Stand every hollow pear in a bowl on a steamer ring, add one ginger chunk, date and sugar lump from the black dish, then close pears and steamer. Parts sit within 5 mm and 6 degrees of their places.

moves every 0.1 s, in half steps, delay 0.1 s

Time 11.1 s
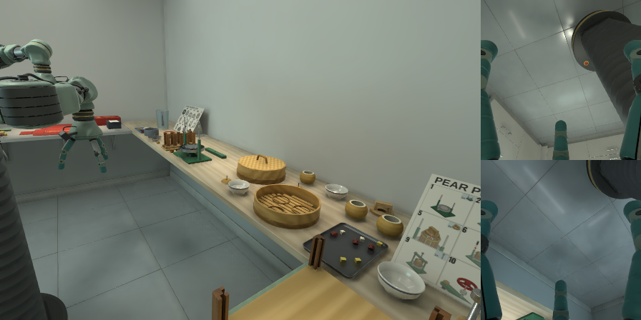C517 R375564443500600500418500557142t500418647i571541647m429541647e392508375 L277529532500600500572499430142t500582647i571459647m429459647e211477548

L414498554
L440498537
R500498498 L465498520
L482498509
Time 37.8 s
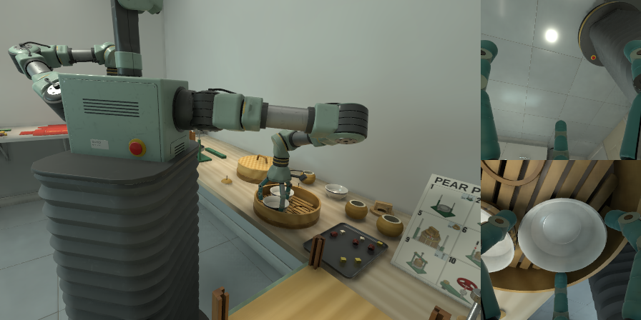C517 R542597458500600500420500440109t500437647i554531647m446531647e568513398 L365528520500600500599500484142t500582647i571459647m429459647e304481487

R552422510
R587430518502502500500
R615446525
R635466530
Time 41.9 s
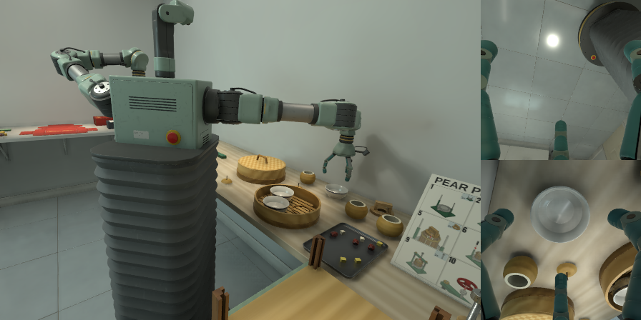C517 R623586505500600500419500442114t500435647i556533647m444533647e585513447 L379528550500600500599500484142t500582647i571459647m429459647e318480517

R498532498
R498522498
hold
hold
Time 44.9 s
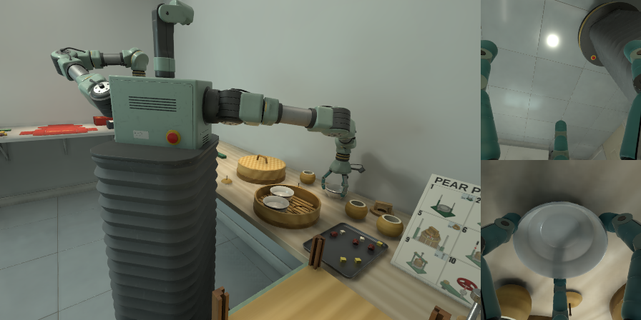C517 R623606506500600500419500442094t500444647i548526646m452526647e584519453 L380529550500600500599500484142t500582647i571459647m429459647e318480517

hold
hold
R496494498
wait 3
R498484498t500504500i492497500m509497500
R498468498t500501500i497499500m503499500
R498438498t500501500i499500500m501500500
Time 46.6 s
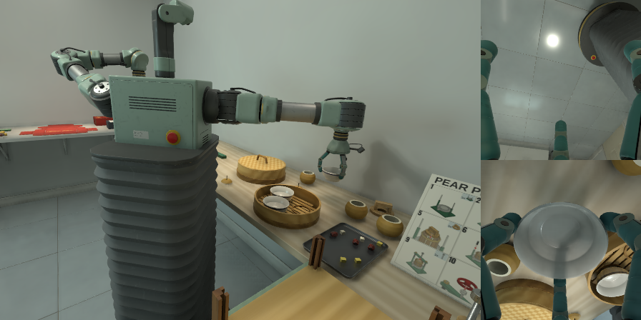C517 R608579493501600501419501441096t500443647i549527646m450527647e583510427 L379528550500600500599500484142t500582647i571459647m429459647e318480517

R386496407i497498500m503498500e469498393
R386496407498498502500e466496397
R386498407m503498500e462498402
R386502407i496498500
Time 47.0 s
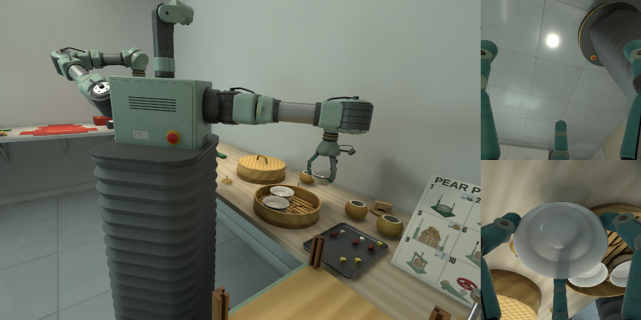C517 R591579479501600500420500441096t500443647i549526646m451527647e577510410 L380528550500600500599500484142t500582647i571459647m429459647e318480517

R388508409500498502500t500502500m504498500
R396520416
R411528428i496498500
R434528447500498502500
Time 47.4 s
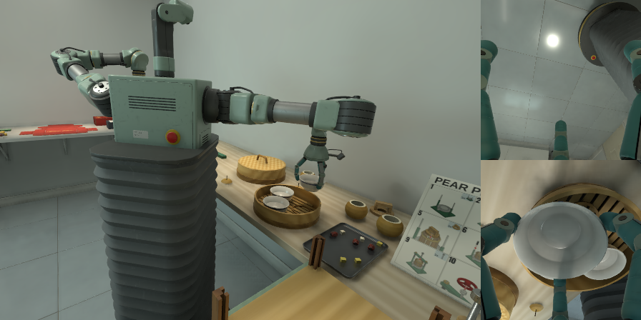C517 R575582466500600500420500440096t500443647i549526646m451527647e570509397 L379529550500600500599500484142t500582647i571459647m429459647e318480517

R456522464m504498500
R475512481i495498500
Rt500503500m505498500
R496500496
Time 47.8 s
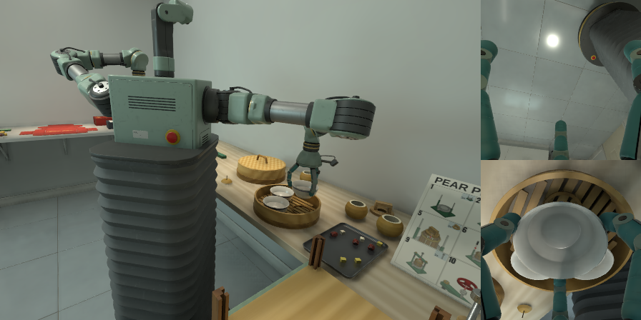C517 R569585462500600500420500439095t500444647i548526647m451527647e568509393 L379529550500600500599500484142t500582647i571459647m429459647e318480517

hold
Ri495497500
hold
hold
Ri494497500
R500498498m506497501
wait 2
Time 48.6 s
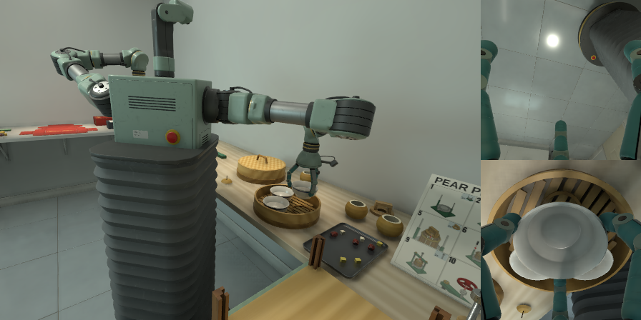C517 R569586461499600500420500439095t500444647i548526647m451526647e567509393 L379529550500600500599500484142t500582647i571459647m429459647e318480517

R500498498m506497500
hold
Rt500503501
Rm506497499
Ri493497499
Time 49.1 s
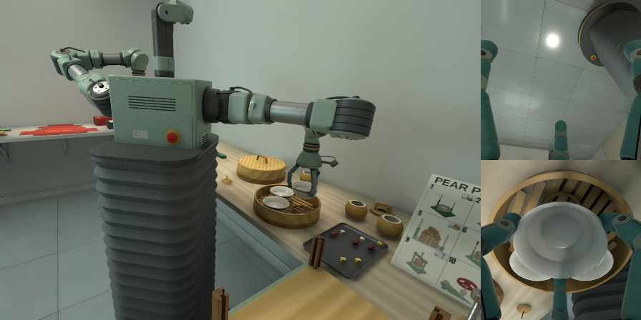C517 R569586461499600500420500439095t500443647i548526647m451526647e567509393 L379529550500600500599500484142t500582647i571459647m429459647e318480517

hold
R498500498t500504500
R498510498i493497500m507497500e504512504
R498522498
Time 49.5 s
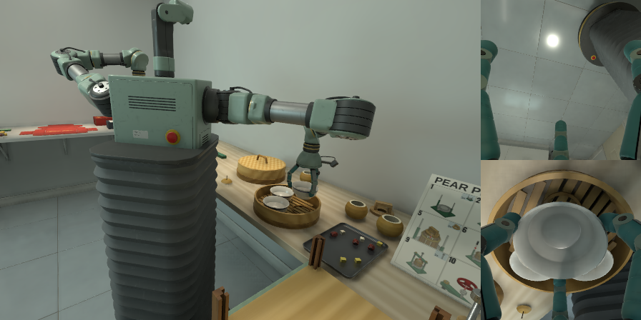C517 R569586461499600500420500439095t500443647i548526646m451526647e568510393 L379529550500600500599500484142t500582647i571459647m429459647e318480517

R498542498t500504499
R498554498
R498558498
R498554498500500498500
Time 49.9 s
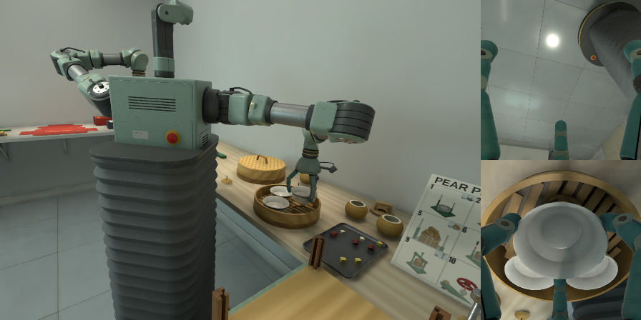C517 R569594461499600500420499439095t500444646i548526646m451526647e569512395 L379529550500600500599500484142t500582647i571459647m429459647e318480517

R498546496
R498536496m508497500
R498524496i493496501
R498514498t500498500i498499501m503500500
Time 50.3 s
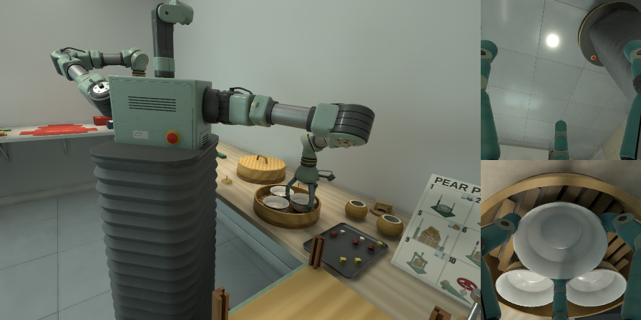C517 R569601461500600500420500439095t500444646i548526647m451527647e570514397 L379529550500600500599500484142t500582647i571459647m429459647e318480517

R498506498t500495500i501502501m500502500e500510500
Rt500494501i502503501m499503501
Rt500495501i502504501m498503501
Rt500498500i502503500m498503500
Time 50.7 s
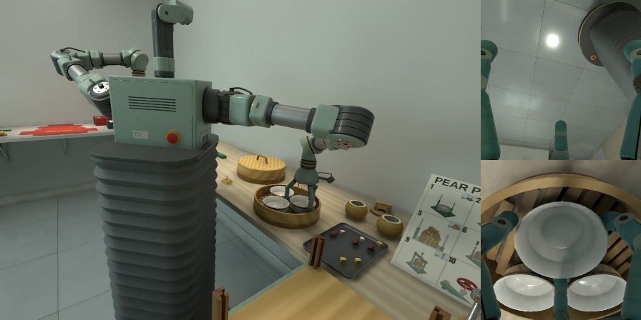C517 R569602461500600500420500439104t500437647i551530648m450530647e570515397 L379529550500600500599500484142t500582647i571459647m429459647e318480517

Ri503502499m497502499
Ri503501499m497501499
hold
hold
Rm499500500
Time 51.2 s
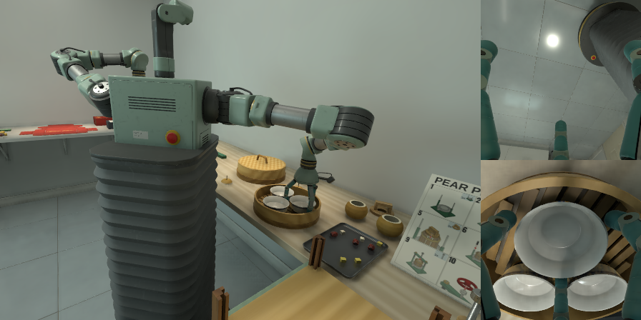C517 R569602461500600500420500439108t500438647i554531647m446531646e570515396 L379529550500600500599500484142t500582647i571459647m429459647e318480517

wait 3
R498490498
R498480498
R498462498
R502444498500498500500
R516428491500492500500
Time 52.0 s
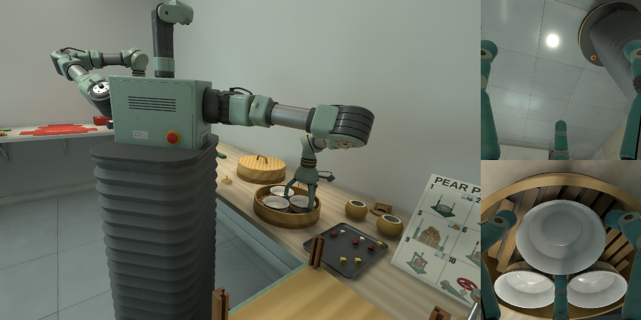C517 R569599461500600500420500439108t500438647i554531647m446531646e569513395 L379529550500600500599500484142t500582647i571459647m429459647e318480517

R533420485500484500500t500504500i497498500m504498500
R563430473500472500500t500505500i496498500m505497500e481464473
R587446464500462500500i496498500e483468479
R606468455500454500500t500503500i496498500m505497500e485474481
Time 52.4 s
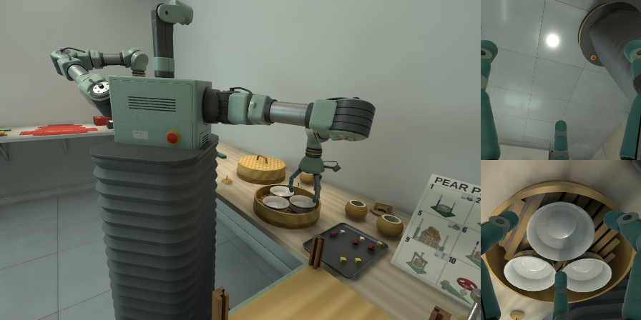C517 R575588459500600500426500432101t500442647i551530647m450529646e566508391 L379529550500600500599500484142t500582647i571459647m429459647e318480517

R614484451500450500500i496498500
R618492451502448500500t500502500i496498500
R618494451502448500500t500502500
R618496451500446498500t500503500e511486516
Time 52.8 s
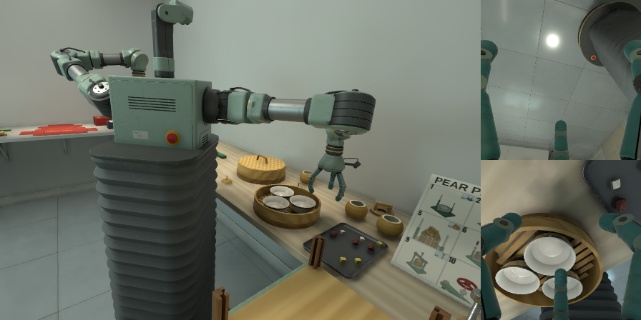C517 R593585452499600500446500416093t500444647i547527647m453527646e565504391 L379529550500600500599500484142t500582647i571459647m429459647e318480517

R616496451500446498500t500503500i495497500m506496500e515492521
R616498451500446498500i500499500m501500500e519498527
R616498451500448498500t500503500i495497500m505497500e524498535
R618500449500448498500t500500499i502501500m498501500e530508543
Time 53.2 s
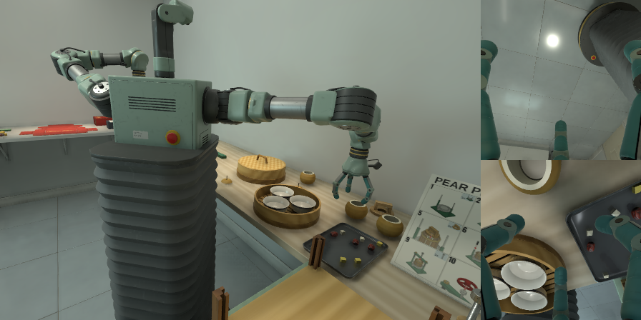C517 R611585444499600500472500404087t500447647i544526647m456525646e568503395 L379529550500600500599500484142t500582647i571459647m429459647e318480517

R618504449500448498500t500499500
R616510451500446498500t500499500m497502500
R610516453500448498500
R592516460500456498500
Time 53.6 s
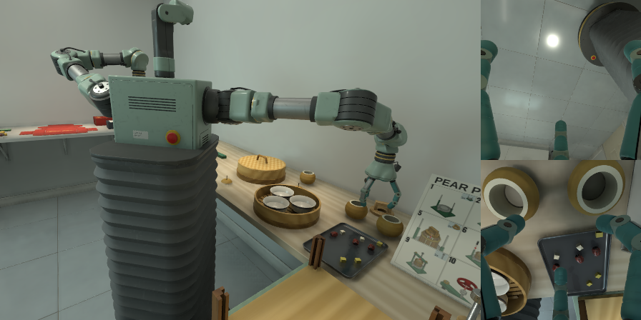C517 R630587437499600500500500400089t500447646i546526647m455526646e574506403 L380528550500600500599500484142t500582647i571459647m429459647e318480517

R571510469500468498500
R543504480500480498500
hold
hold
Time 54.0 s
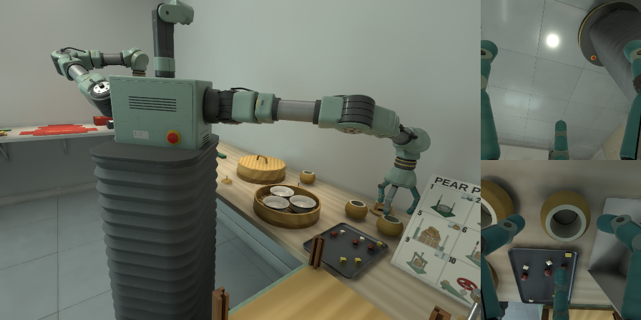C517 R641589432499600500517500402089t500447646i546526647m455526646e577508411 L380529550500600500599500484142t500582647i571459647m429459647e318480517

R500496496
hold
hold
R498508500
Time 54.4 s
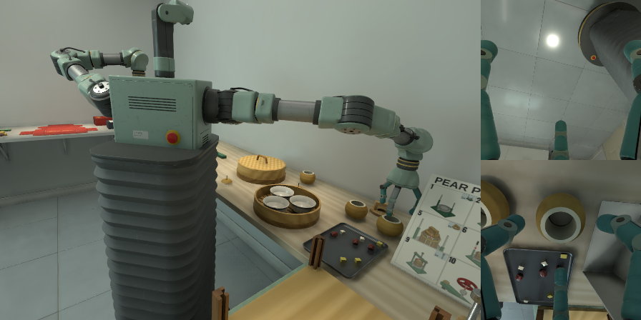C517 R641589432500600500518500402089t500447646i546526647m455526646e578508411 L379529550500600500599500484142t500582647i571459647m429459647e318480517

R498520500
R498542500
R498558500
R498562500e507534522
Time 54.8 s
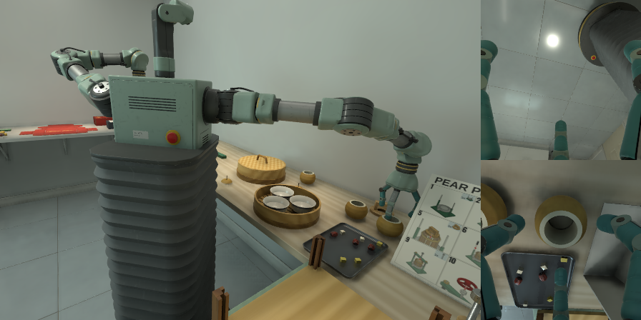C517 R641596432500600500518500402089t500447646i546526647m455526646e578511413 L379529550500600500599500484142t500582647i571459647m429459647e318480517

R498556500
R498542500
R498526498
R498514498
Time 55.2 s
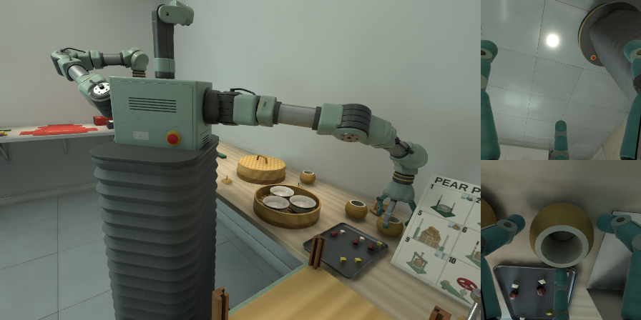C517 R642602432500600500518500402089t500447646i546526647m455526646e579515415 L380529550500600500599500484142t500582647i571459647m429459647e318481517

hold
hold
Rt500504500i497498500m504498500
Rt500512500i490494500m510494500
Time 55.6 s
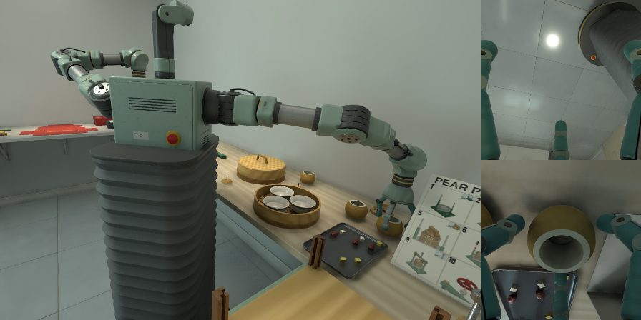C517 R641604432500600500518500402088t500448646i545526647m455526646e579515416 L379528550500600500599500484142t500582647i571459647m429459647e318481517

Rt500512500i490494500m510494500
Rt500512500i490494500m510494500
Rt500503499i495497499m505497499
Rt500510498i485492497m515491497
Rt500517496i476486493m523486493
Rt500520495i474486492m525485492
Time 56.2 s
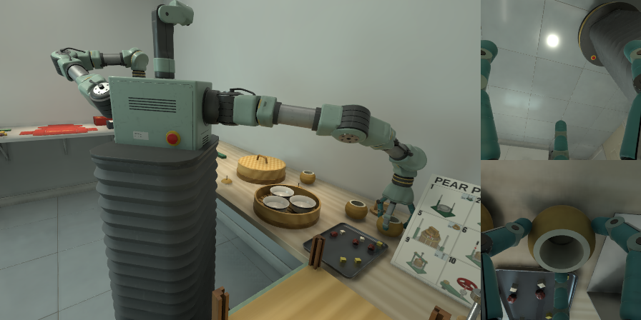C517 R642604432500600500518500402072t500457646i539523646m462523646e579515416 L380529550500600500599500484142t500582647i571459647m429459647e318481517

hold
Rm524486493
Ri476486493
Rt500518496
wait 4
R496496498
hold
hold
Ri476487493m523484493
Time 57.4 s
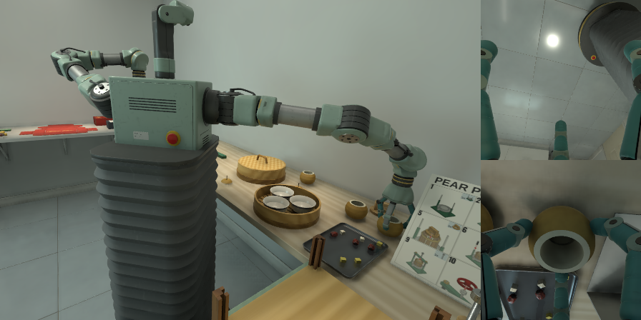C517 R641604432500600500518500402072t500457646i539522646m462523646e579515416 L380529550500600500599500484142t500582647i571459647m429459647e318481517

hold
hold
R496488500
R496480500
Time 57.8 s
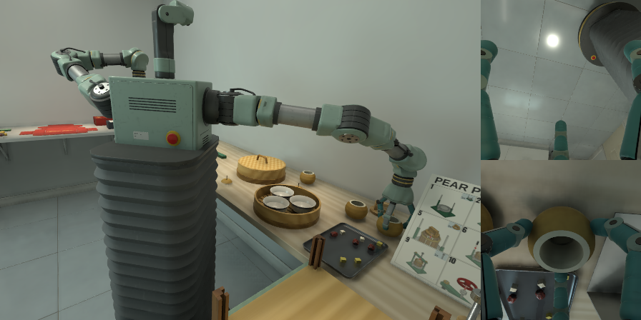C517 R641603432500600500518500402072t500457646i539522646m462522646e579515416 L380529550500600500599500484142t500582647i571459647m429459647e318481517

R496464498
R498448498
R498426496
R498410498
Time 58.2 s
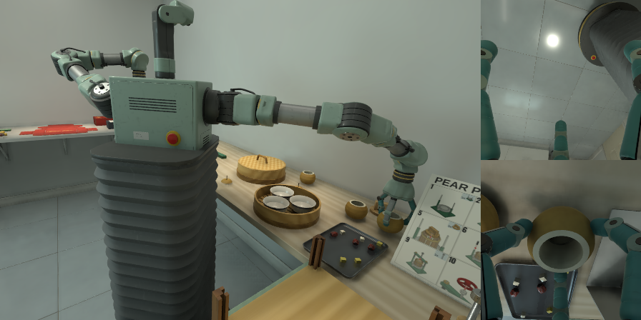C517 R641597432500600500518500402072t500457646i539522646m462521646e578512413 L380529550500600500599500484142t500582647i571459647m429459647e318481517

R492398500
R482398505e485458467
R459418514500498500500i476486493m523487493
R433442525
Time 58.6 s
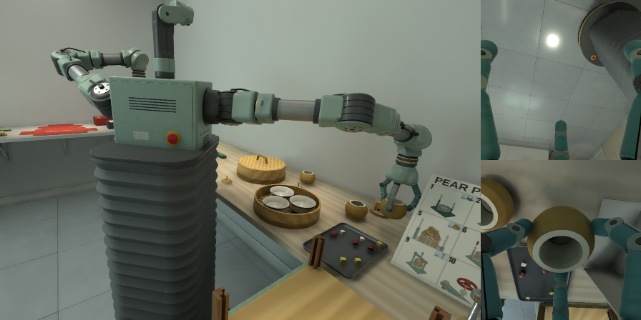C517 R639583433500600500518500402072t500457646i539522646m462521646e576505408 L380528550500600500599500484142t500582647i571459647m429459647e318480517

R405468536500496500500
R384482543500496500500e461478436
R370490548500496500500
R364494550500496500500
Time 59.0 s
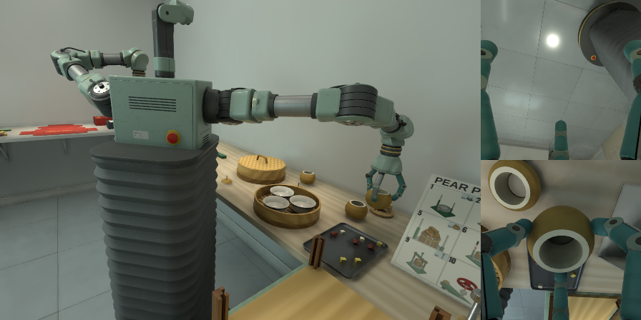C517 R624579439500600500520499402072t500457646i539522646m462522646e570501398 L379529550500600500599500484142t500582647i571459647m429459647e318480517

R364496552502496500500
R362496552502494500500e477496469
R362496552
R362496552500494502500
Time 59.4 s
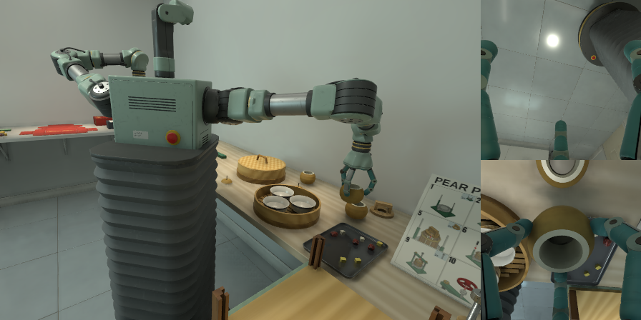C517 R600579449501600500523500403072t500457646i539522646m462522646e565499391 L379529550500600500599500484142t500582647i571459647m429459647e318480517

R364496550
R364496550500494502500e504506506
R370496548e508512510
R382496545e515516517
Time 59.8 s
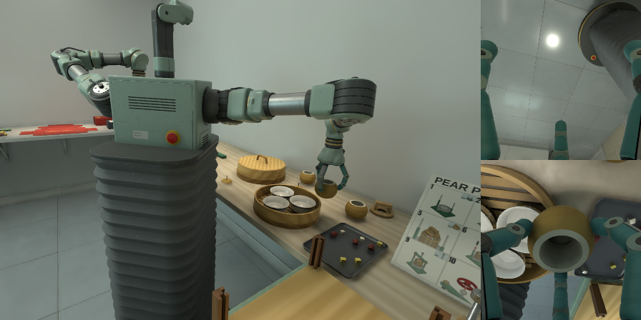C517 R580579457500600500526500403072t500457646i539522646m462522646e565499391 L379528550500600500599500484142t500582647i571459647m429459647e318480517

R407496534502496500500
R433496523
R460496512
hold
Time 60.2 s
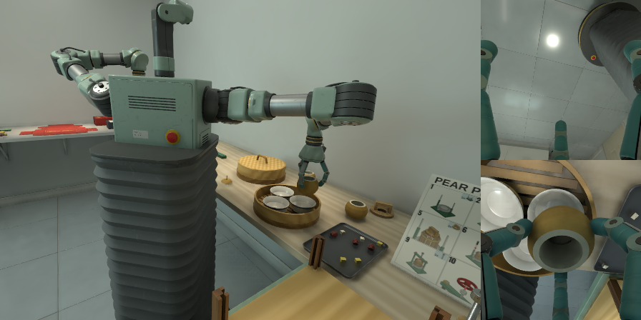C517 R570579461501600500527500404072t500457646i539522646m462522646e567501393 L379529550500600500599500484142t500582647i571459647m429459647e318480517

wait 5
R500498498m524487493
hold
hold
hold
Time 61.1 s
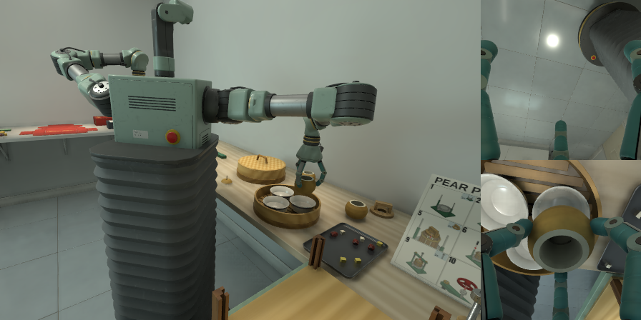C517 R569579461500600500527500404072t500457646i539522646m462522646e567501393 L379529550500600500599500484142t500582647i571459647m429459647e318480517

R498508498
R498522498
R498544498
R498558498
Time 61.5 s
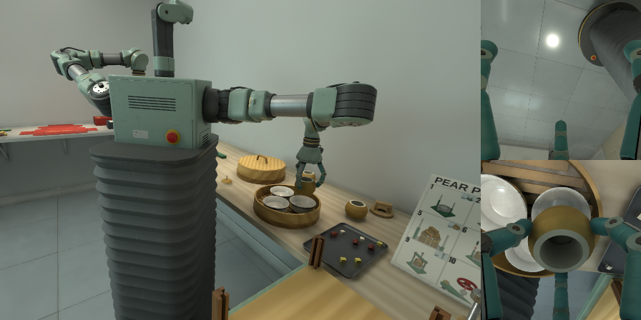C517 R569582461500600500527500404072t500457646i539522646m462523646e568502394 L379529550500600500599500484142t500582647i571459647m429459647e318480517

R498564498e515524523
R498562498498500500500e517524523
R500552498
R500542498
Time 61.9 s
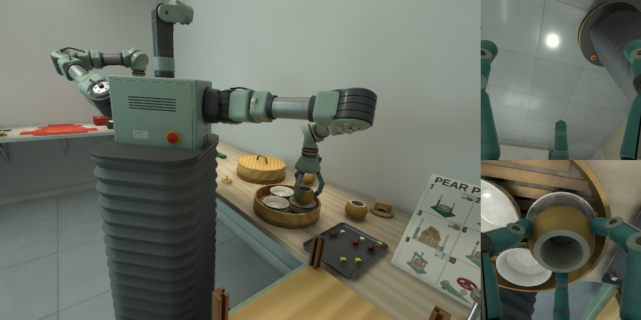C517 R569593461500600499527499404072t500457646i539522646m463523646e570505397 L379529550500600500599500484142t500582647i571459647m429459647e318480517

R498528498i475488493m523485493
R498518498t500514497i481491495m517489495
R498506498t500505499i494497499m506496499
R498496498t500499500i501500500m500501500
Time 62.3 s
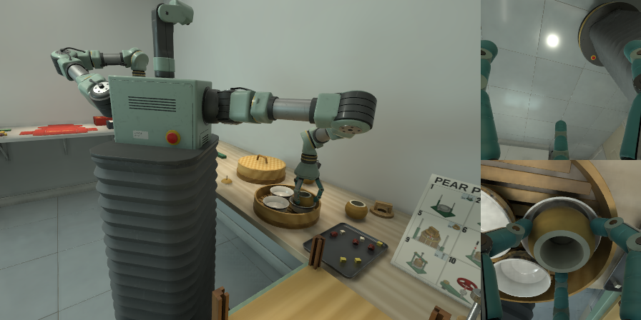C517 R569597461500600499527499404073t500456646i539523646m462523646e571506399 L379529550500600500599500484142t500582647i571459647m429459647e318480517

Rt500498500i502500500m499501500
Rt500498500i502500500m498501500
Rt500498500
R498498498500500502500i501501500
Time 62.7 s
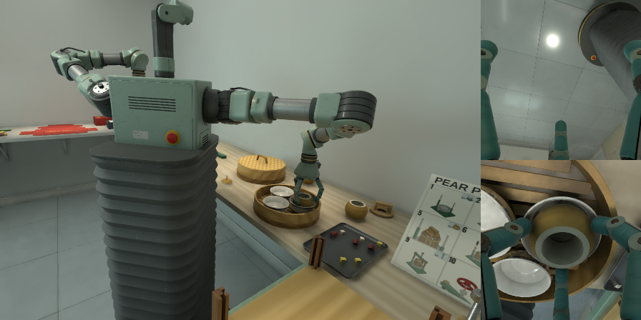C517 R569596461500600499527499404077t500454646i541523646m460524646e571506399 L379529550500600500599500484142t500582647i571459647m429459647e318480517

Rt500499500
Ri500501500m499500500
hold
R498496498
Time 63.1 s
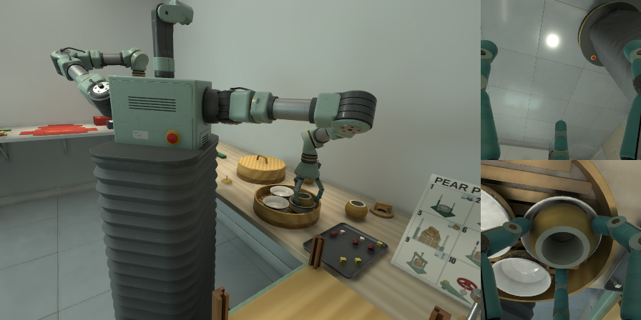C517 R569596461499600499527500404078t500453646i541524646m459524646e571506399 L379529550500600500599500484142t500582647i571459647m429459647e318480517

R498492498
R500486498
R500476498
R500464500
R503450512500498500500
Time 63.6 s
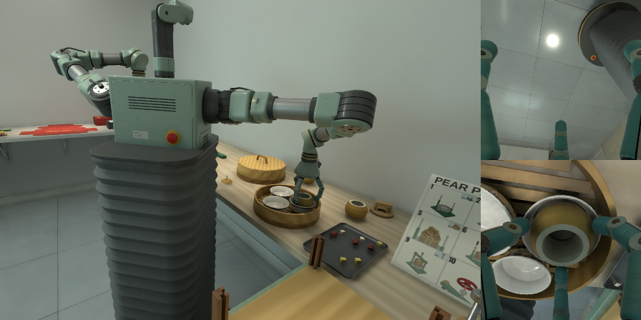C517 R569594461499600499527500404078t500453646i541524646m459524646e570505398 L379529550500600500599500484142t500582647i571459647m429459647e318480517

R509442528500494500500t500495500i503502500m496502500e507494512
R521442561502488500500t500494500i505503500m495502500e524502541
R532450591502484500500e539512570
R541464616502480500500
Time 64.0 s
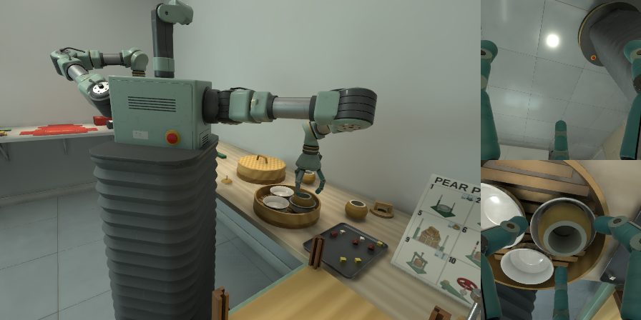C517 R571586467500600500530500405086t500448646i544526647m456526646e573504402 L379529550500600500599500484142t500582647i571459647m429459647e318480517

R546476632500476500500
R550486640500474498500
R550492642500474498500
R548496642500474498500
